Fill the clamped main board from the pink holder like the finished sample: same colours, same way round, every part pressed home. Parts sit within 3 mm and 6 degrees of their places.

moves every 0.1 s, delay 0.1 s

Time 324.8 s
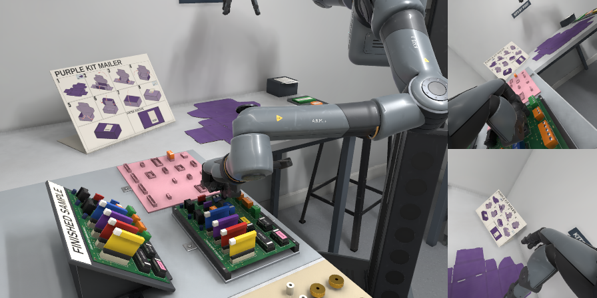C524 R512525615501600500404501528096t517487622i529606623m506607625r482607621e598511661 L493610439489597523547525415000t523457581i524452624m506456575r487460567e591553424

L501494501
L501490501
L501483500499503501500
L500477500498509502500
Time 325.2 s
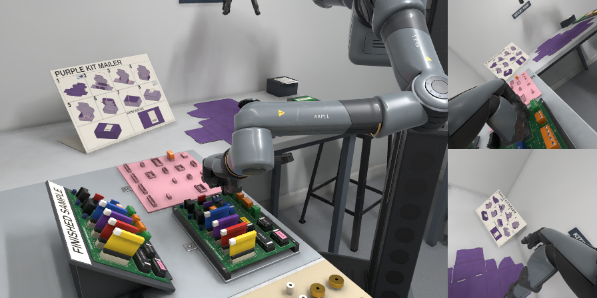C524 R512525615501600500404501528096t517487622i529606623m506607625r482607621e598511661 L494608439489597522547525415000t523457581i524452624m506456575r487460567e593552424

L498478500497520503500
L496482500495530504500
L495488500495536506500e462486494
L496492500495538507500
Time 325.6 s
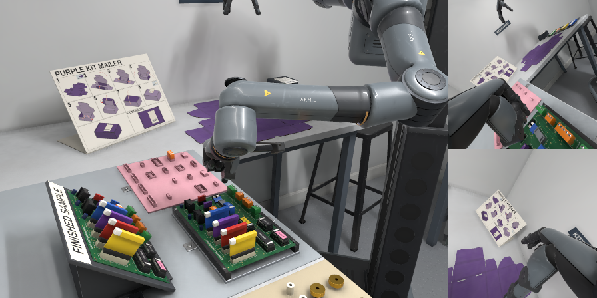C524 R512525615501600500404501528096t517487622i529606623m506607625r482607621e598511661 L493599439490597520521522405000t523457581i524452624m506456575r487460567e586548421

L497495500496538508500
L497496500498537509500
L497498500499536509500e470489503
L497499499499534508500e473479498
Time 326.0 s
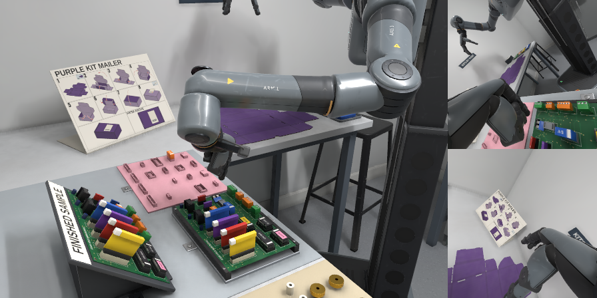C524 R512525615501600500404501528096t517487622i529606623m506607625r482607621e598511661 L492596439489597521459514410000t523457581i524452624m506456575r487460567e571544421

L498501498499525506500e480479497
L499501498500516504500
L500501500500509502500
L501501500500505501500
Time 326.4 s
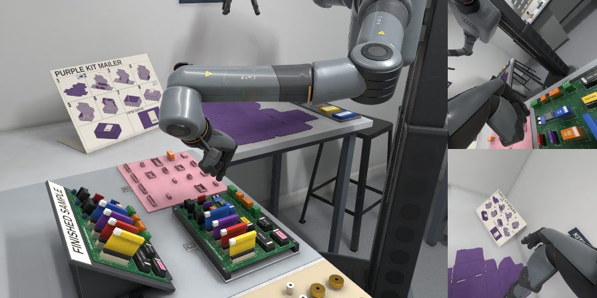C524 R512525615501600500404501528096t517487622i529606623m506607625r482607621e598511661 L491597439488596524430509429000t523457581i524452624m506456575r487460567e562537421

L500501500500502501500e499496498
L500501500500501501500e499493497
Le499493497
hold
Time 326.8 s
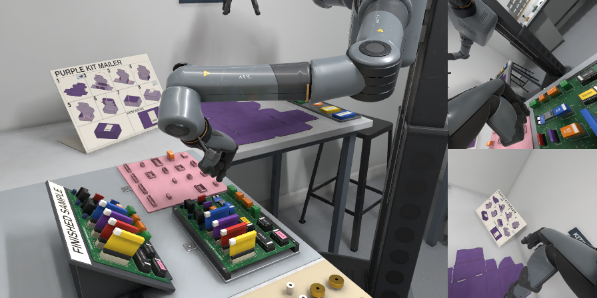C524 R512525615501600500404501528096t517487622i529606623m506607625r482607621e598511661 L491597439488596524428508431000t523457581i524452624m506456575r487460567e561536420

hold
L500500500
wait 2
Lt500499501i500496501
Lt499500515i501482504
Lt497517536i504462504
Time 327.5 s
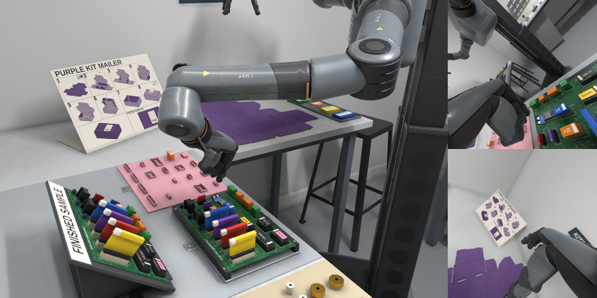C524 R512525615501600500404501528096t517487622i529606623m506607625r482607621e598511661 L491597439488596524428508431000t523457581i524452624m506456575r487460567e561535420

Lt494545540i504450500
Lt495552526i504456496
Lt497541508
Lt499521499
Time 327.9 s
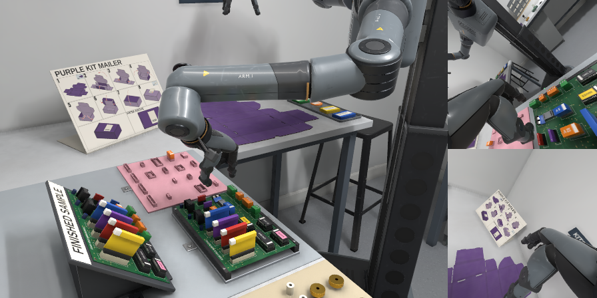C524 R512525615501600500404501528096t517487622i529606623m506607625r482607621e598511661 L491597439488596524428508431043t518492623i528408627m506456575r487460567e561535420

hold
hold
hold
L500501499501500500500t500495502i500503500
L500502499502500501500t500489502i499509500
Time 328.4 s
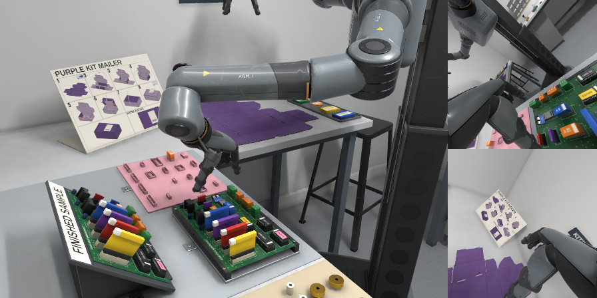C524 R512525615501600500404501528096t517487622i529606623m506607625r482607621e598511661 L491597439488596524428508431068t517512622i529399625m506456575r487460567e561535420

L501504500502500501500t500489501i499509499
L501507500t500489500
L500508500501500500500i500506499
L500508500i499510500
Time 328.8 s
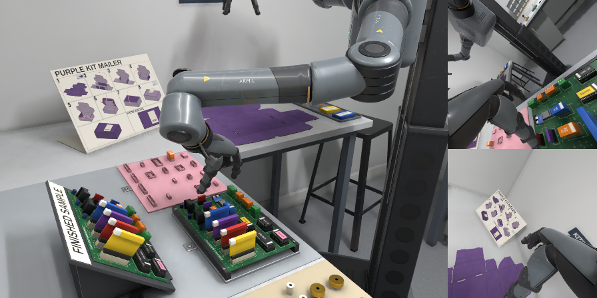C524 R512525615501600500404501528096t517487622i529606623m506607625r482607621e598511661 L491600438487596526428509431050t517499626i528410625m506456575r487460567e561536420

L500508500t500496498i499513500
L500507500t500491500i499512500
L500505500t500488500i499512500
L500504500t500488500i499512500
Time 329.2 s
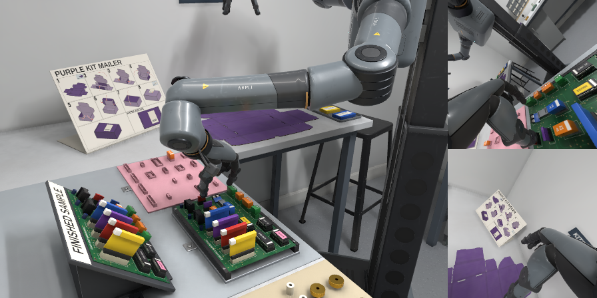C524 R512525615501600500404501528096t517487622i529606623m506607625r482607621e598511661 L491603438487595527428509431035t517492624i526424625m506456575r487460567e561538421

Lt499491500i499511500
L501501500t499492500i499506500
L501501500t500491500i500503500
Lt500490500
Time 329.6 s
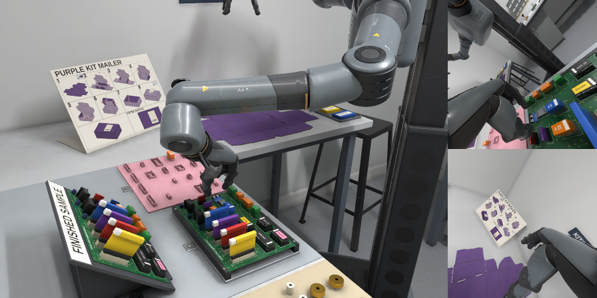C524 R512525615501600500404501528096t517487622i529606623m506607625r482607621e598511661 L491604438487595527428509431018t517480624i525436625m506456575r487460567e560538422

Lt501498500i500505499m500500499
Lt500499500i500501500m500500499
Lt500499500m500501500
Lt500492498i499505498m500500499r500500499
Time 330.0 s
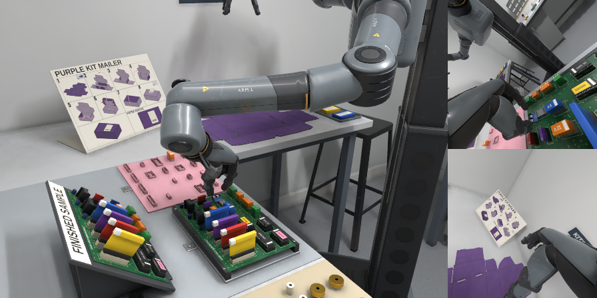C524 R512525615501600500404501528096t517487622i529606623m506607625r482607621e598511661 L491604438487595527428509431012t517475624i525438625m506456574r487460567e560539422

L500501500t500497500i500499500m500500501r500499500
L499506501497500499500t500498500
L499512502494501497500m500500501e493500504
L499512502
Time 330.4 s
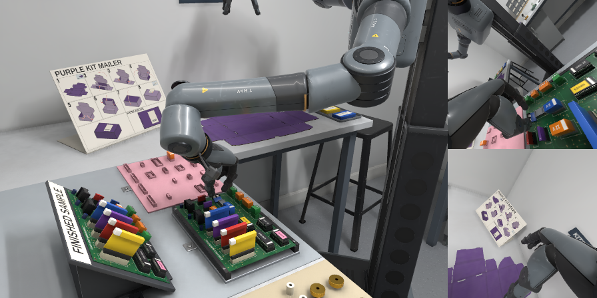C524 R512525615501600500404501528096t517487622i529606623m506607625r482607621e598511661 L491606438488596524428508431008t517471623i525438625m506456575r487459567e560539422

L499509501i500499500
L500507500
L500504500
L501502500
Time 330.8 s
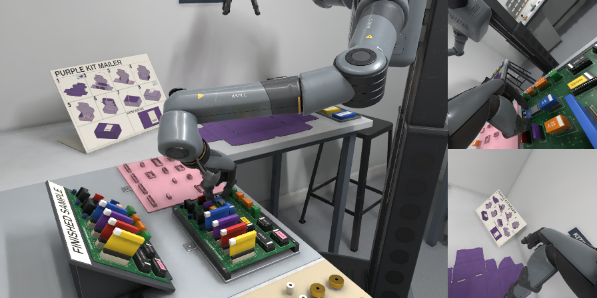C524 R512525615501600500404501528096t517487622i529606623m506607625r482607621e598511661 L490609439490597522428508431008t517471623i525436625m506456575r487459567e558540423

L501503500
hold
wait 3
L501501500499500501500t501501501
L501500500498500502500
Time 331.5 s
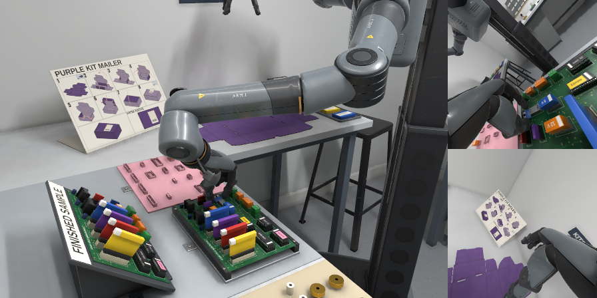C524 R512525615501600500404501528096t517487622i529606623m506607625r482607621e598511661 L490609439489597522428507431008t516471623i525437625m506456575r487459567e558540423

L501500500498500503500
L501501500498500504500
L501502500498500504500
hold
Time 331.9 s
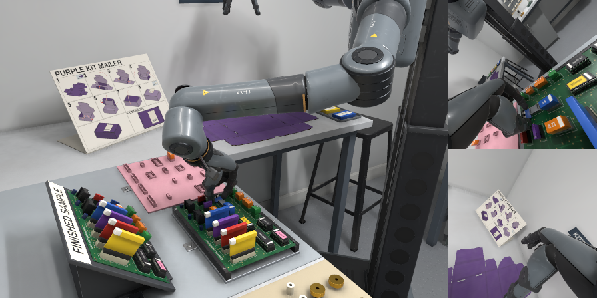C524 R512525615501600500404501528096t517487622i529606623m506607625r482607621e598511661 L490609439485597518427502431008t517471624i525437625m506456575r487459567e561539422

L501503499500500501500i500498501
L500503499500500501500
hold
Li500497501
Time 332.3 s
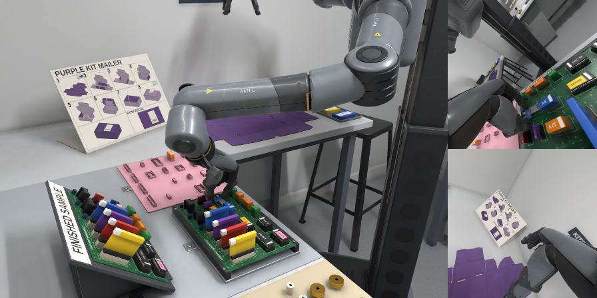C524 R512525615501600500404501528096t517487622i529606623m506607625r482607621e598511661 L491609439483597518427500431008t517471624i525438625m506456575r487459567e562538421

hold
hold
L500502500501500498500i500496501
L500502500501500497500
L500501500501500498500
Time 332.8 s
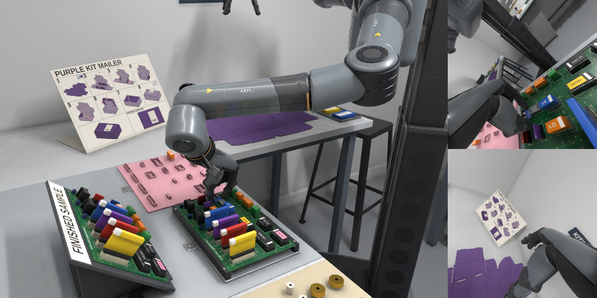C524 R512525615501600500404501528096t517487622i529606623m506607625r482607621e598511661 L491609439483597518428500431008t517471624i525438625m506456575r487459567e561539421

L500502500501500499500
Li500496501
hold
Lt499499499
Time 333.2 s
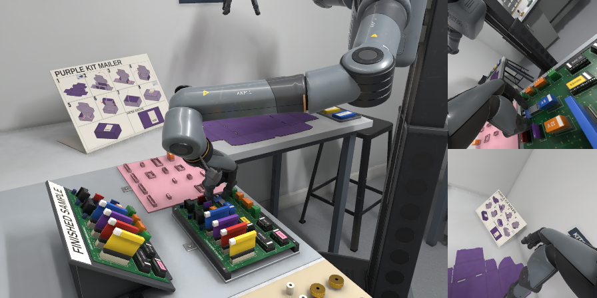C524 R512525615501600500404501528096t517487622i529606623m506607625r482607621e598511661 L490609438485597519428503431009t517471624i525437625m506456575r487459567e560539422

hold
Lt500495499i500502500
Lt500495500i499505500
Li499506500
Lt500501500i500502499
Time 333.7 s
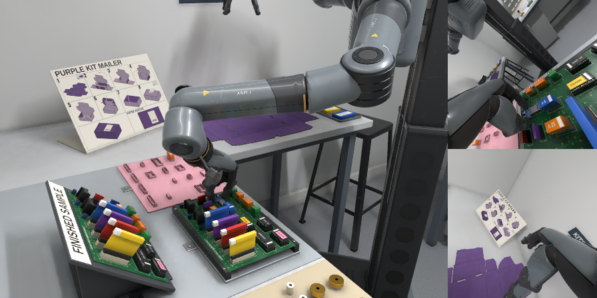C524 R512525615501600500404501528096t517487622i529606623m506607625r482607621e598511661 L491609439486597519428503431005t517468624i525438626m506456575r487459567e560539422

Lt501496499i500505498m500500498r500500499
Lt501494498i499507497m500500497r500500497
Lt501493498
L500501500m500500497r500500497
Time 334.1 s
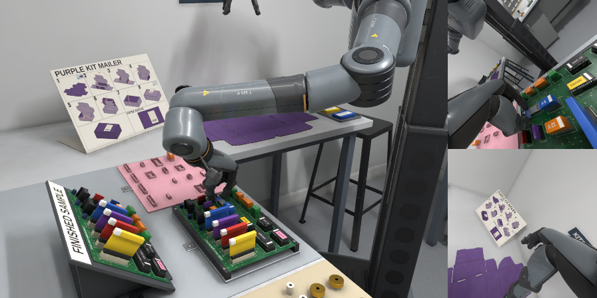C524 R512525615501600500404501528096t517487622i529606623m506607625r482607621e598511661 L491609439486597519428503431004t517468623i525439625m506456573r487459565e560539422

L500500500m500500497r500500497
L500498500m500500497r500500497
L500497500t501496499i500506499m500500497r500500497
L500496500t501498500i500503499m500500497
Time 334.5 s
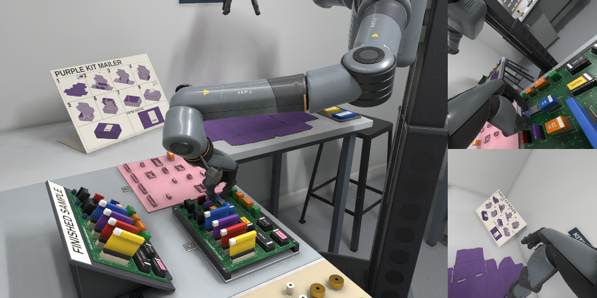C524 R512525615501600500404501528096t517487622i529606623m506607625r482607621e598511661 L491609439485597519428503431000t517465622i524442624m506456570r487459561e561539422

L500496500r500499499
L500495500i500501500m500500499
L500496500m500500501r500500501
Lt499501501i500498501m500500508r500501507
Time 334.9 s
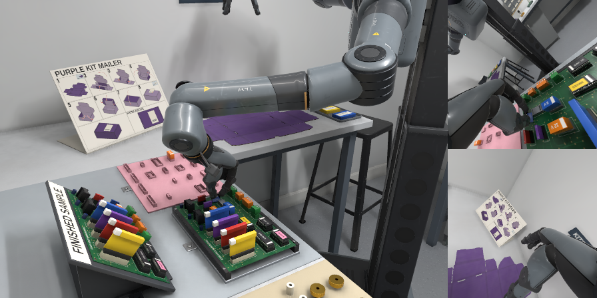C524 R512525615501600500404501528096t517487622i529606623m506607625r482607621e598511661 L491607439485597519428503431000t517464623i524444624m506456567r487458560e561538421

Lt500498501i500502501
Lt500497501
Lt500495500i500504500
L500498500t500494500i500505500
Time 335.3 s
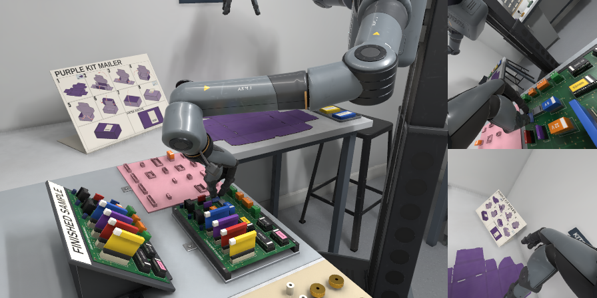C524 R512525615501600500404501528096t517487622i529606623m506607625r482607621e598511661 L491607439485597519427503431000t517463624i524445625m506456575r487459567e561538421

L500496500t500497499i500503499
Lt500493497i499507497m500500497r500500497
Lt500492497i499508497
Lt500495499i499505499m500500497r500500497
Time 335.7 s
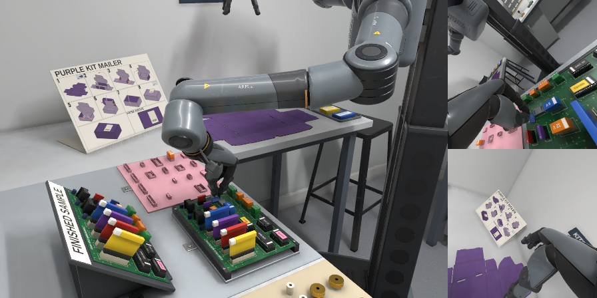C524 R512525615501600500404501528096t517487622i529606623m506607625r482607621e598511661 L491606439485597519427503431000t517459623i524448624m506456574r487459565e561537421

L500495500t501498500i500503500r500500499
L499486500t501505500i500496500m500500501r500500501
L494478501t501512500i501488500m500500503r500500503
L487475504t501514500i502483501
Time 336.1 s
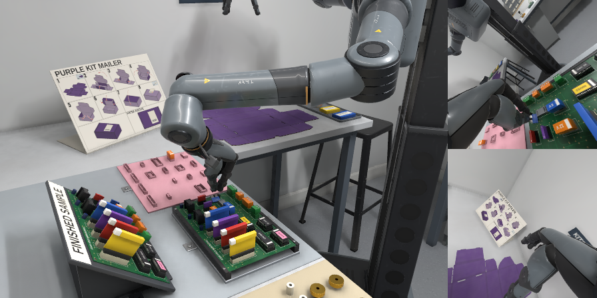C524 R512525615501600500404501528096t517487622i529606623m506607625r482607621e598511661 L490603439486597519427503431000t516460624i524448625m506456572r487459564e561536420

L484480505i501487499
L485491505500500499500t500505500i501494499
L490499503
L494501502
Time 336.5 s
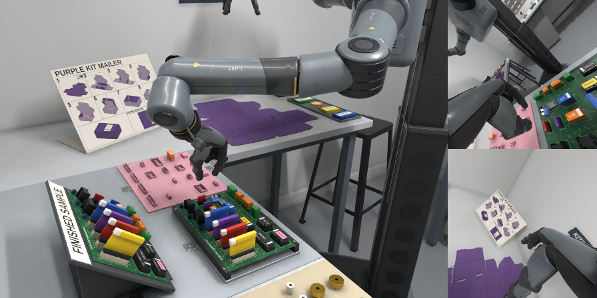C524 R512525615501600500404501528096t517487622i529606623m506607625r482607621e598511661 L484595441486597519427503431012t517473623i525434625m506456575r487459567e557535422

L498502501
hold
L500501500
hold
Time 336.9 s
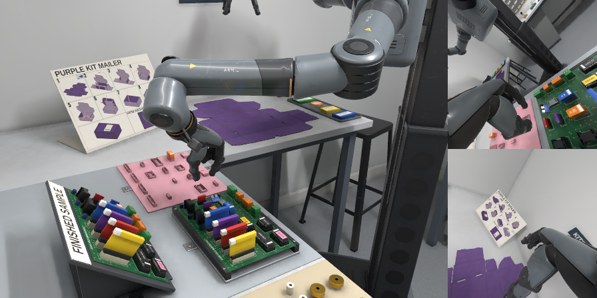C524 R512525615501600500404501528096t517487622i529606623m506607625r482607621e598511661 L483596441486597519428503431012t517473623i525434625m506456575r487459567e555536423

L500501500
hold
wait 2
Lt504498500i500495501m500500501
Lt527487498i502475500m500501515r500501507
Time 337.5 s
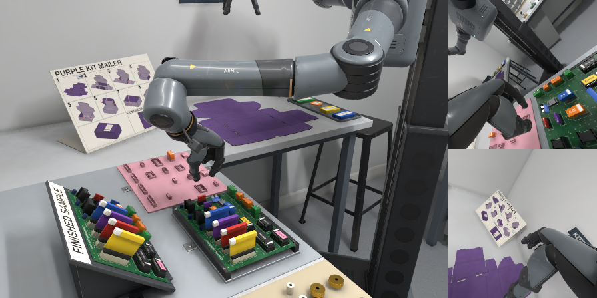C524 R512525615501600500404501528096t517487622i529606623m506607625r482607621e598511661 L483596441486597519428503431012t517473623i525434625m506456575r487459567e555536423

Lt546468486i505451492m500471545r500493531
Lt547450470i506440480m500419543r497453552
Lt523442458i506449473m500398514r492403528
Lt495450462i503471480m500422487r492409504
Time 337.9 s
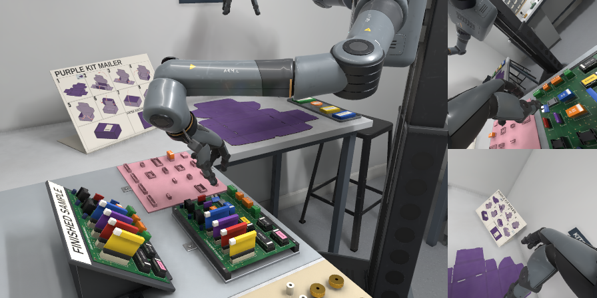C524 R512525615501600500404501528096t517487622i529606623m506607625r482607621e598511661 L483596441486597519428503431020t563446612i530388619m506430620r487453599e555536423

Lt485470477
Lt493491492i500501501m500492494
Lt496505505i497523519m500518511r501506504
Lt495520512i494555528m500566515r504544516
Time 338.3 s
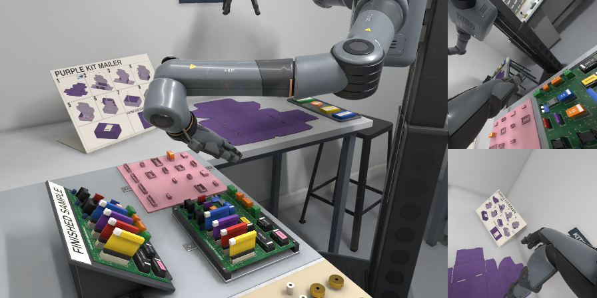C524 R512525615501600500404501528096t517487622i529606623m506607625r482607621e598511661 L483596441486597519428503431025t561398575i533360600m506353607r479362604e555536423

Lt484533512i492577522m500596484r508586497
Lt472543504i493567508m500579457r507585461
Lt471539496m500539457r504553452
Lt479526496r501515467
